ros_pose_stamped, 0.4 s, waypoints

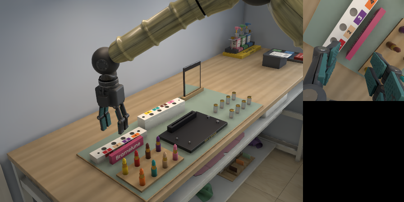R 787 159 1006, -1 -1 -100, -95 -32 1, 57. Base. Camera 82 685 1519, 63 -64 -44, -73 -68 -5
pose: {position: {x: 0.7871, y: 0.1590, z: 1.0059}, orientation: {x: 0.814, y: -0.581, z: -0.003, w: 0.005}}
gripper: {position: 0.0566}
base: {forward: 0.0000, left: 0.0000, turn_left: 0.000}

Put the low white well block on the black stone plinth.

pose: {position: {x: 0.8323, y: 0.1923, z: 0.9368}, orientation: {x: 0.692, y: -0.722, z: -0.001, w: 0.003}}
